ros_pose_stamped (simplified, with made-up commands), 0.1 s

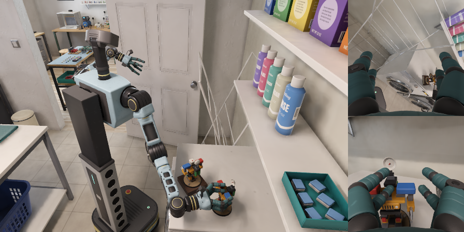R 61 -752 148, 80 -60 4, -60 -80 0, 55, tips 19 -36 131, 19 36 131, -19 32 132, -19 -31 131. L 443 148 413, 45 -75 -49, -31 -65 70, 112, tips 19 66 131, 19 -66 131, -19 -66 131, -19 66 131. Base. Camera -555 -969 958, 65 53 -54, 63 -78 -1
right_pose: {position: {x: 0.0613, y: -0.7517, z: 0.1482}, orientation: {x: 0.656, y: -0.219, z: 0.684, w: 0.232}}
right_gripper: {position: 0.0549}
right_thumb: {thumb_x: 0.0187, thumb_y: -0.0356, thumb_z: 0.1310}
right_index: {index_x: 0.0186, index_y: 0.0355, index_z: 0.1311}
right_middle: {middle_x: -0.0186, middle_y: 0.0317, middle_z: 0.1315}
right_ring: {ring_x: -0.0186, ring_y: -0.0313, ring_z: 0.1314}
left_pose: {position: {x: 0.4428, y: 0.1483, z: 0.4132}, orientation: {x: 0.861, y: -0.043, z: 0.285, w: 0.418}}
left_gripper: {position: 0.1117}
left_thumb: {thumb_x: 0.0186, thumb_y: 0.0657, thumb_z: 0.1312}
left_index: {index_x: 0.0186, index_y: -0.0662, index_z: 0.1313}
left_middle: {middle_x: -0.0186, middle_y: -0.0657, middle_z: 0.1310}
left_ring: {ring_x: -0.0186, ring_y: 0.0661, ring_z: 0.1310}
base: {forward: 0.0000, left: 0.0000, turn_left: 0.000}

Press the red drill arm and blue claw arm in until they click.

right_pose: {position: {x: 0.0645, y: -0.7493, z: 0.1589}, orientation: {x: 0.658, y: -0.219, z: 0.682, w: 0.232}}
right_gripper: {position: 0.0553}
right_thumb: {thumb_x: 0.0187, thumb_y: -0.0357, thumb_z: 0.1310}
right_index: {index_x: 0.0186, index_y: 0.0359, index_z: 0.1311}
right_middle: {middle_x: -0.0186, middle_y: 0.0323, middle_z: 0.1320}
right_ring: {ring_x: -0.0186, ring_y: -0.0312, ring_z: 0.1321}
left_thumb: {thumb_x: 0.0185, thumb_y: 0.0662, thumb_z: 0.1311}
left_index: {index_x: 0.0186, index_y: -0.0664, index_z: 0.1316}
left_middle: {middle_x: -0.0186, middle_y: -0.0660, middle_z: 0.1309}
left_ring: {ring_x: -0.0186, ring_y: 0.0663, ring_z: 0.1311}
base: {forward: 0.0001, left: 0.0001, turn_left: 0.001}
